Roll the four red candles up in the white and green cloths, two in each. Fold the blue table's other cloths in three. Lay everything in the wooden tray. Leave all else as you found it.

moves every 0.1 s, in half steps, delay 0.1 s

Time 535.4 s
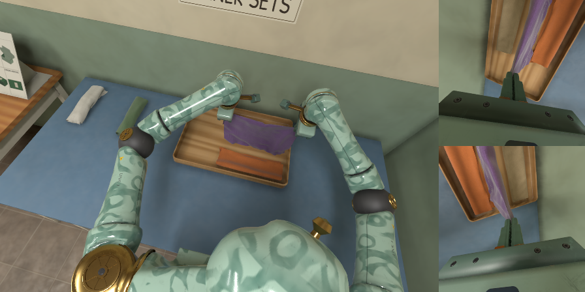C557 R579656373508593536520463591002e607637297 L517659387508593537480538410002e453629332

R512516541509500498500e474522505 L511514542509500498500
R511520539509500498500e476518505 L511518542510500497500
R511522539509500498500 L512520541510500497500
R511524539510500497500 L511524539509500496500
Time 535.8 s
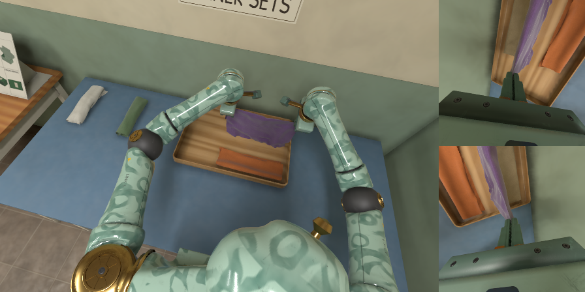C557 R582660381509591541520458589002e603640298 L519662395509591542480542412002e457630332

R509526536510500497500 L511524539508500497500
R507522530 L508520531509500498500
R505516521504500499500 L505514521
R503506510504500499500 L503506510
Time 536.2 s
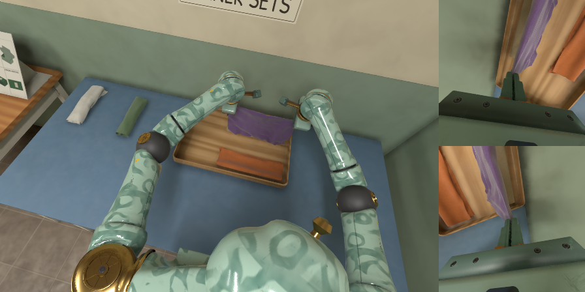C557 R584665390510588546519453586002e600641300 L521668404510588547481548414002e462633332

L501500502502500499500
hold
hold
hold
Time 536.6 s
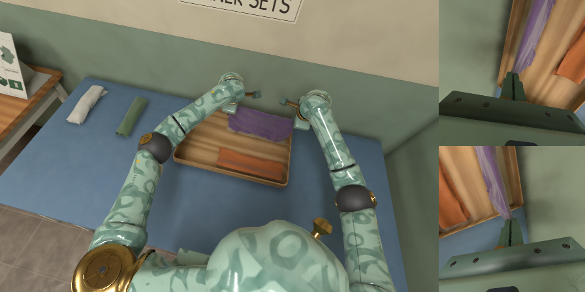C557 R585666390510587547519451585002e600641299 L521668405510587548481549415002e462633331

hold
R499500498
R496500498
hold
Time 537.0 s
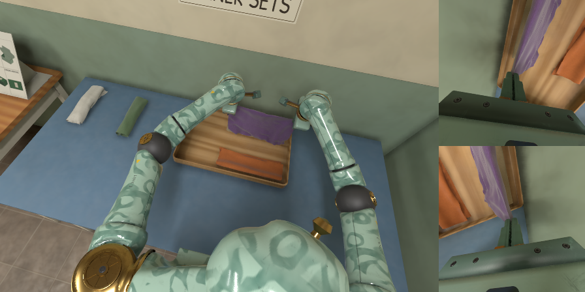C557 R585666390511587547519451585002e600641299 L521668405510587548481549415002e462633331

hold
hold
hold
hold
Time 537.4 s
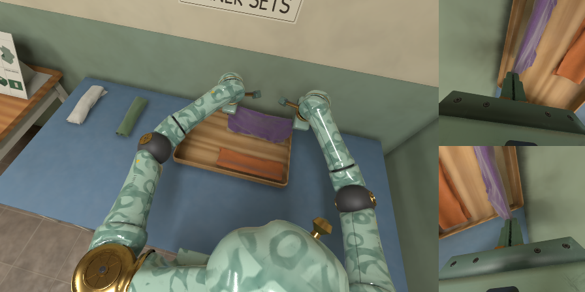C557 R584666390510587547519451585002e600641299 L521668405510587548481549415002e462633331

hold
hold
hold
hold
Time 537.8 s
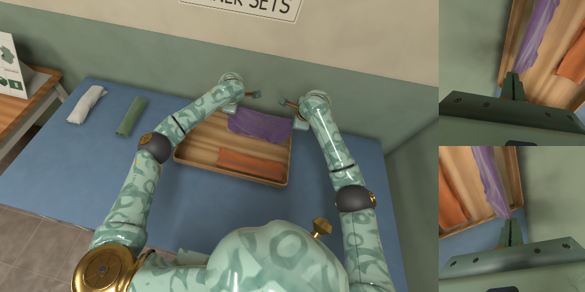C557 R584666390510587547519451585002e600641299 L521668405510587548481549415002e462633331

hold
hold
R502502503 L500504503
R502508506 L500508507
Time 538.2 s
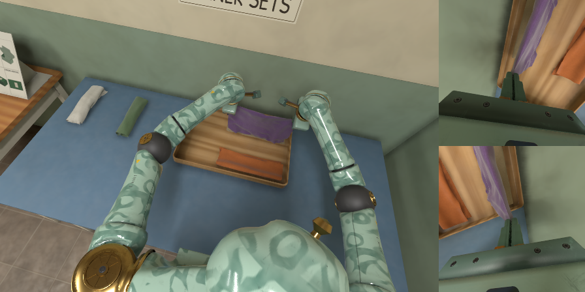C557 R584666390510587547519451585002e600641299 L521668405511587548481549415002e463633331

R502514509 L501514512
R502516509 L501518512
R502516506 L500518507
R501516502 L500518503500498500500
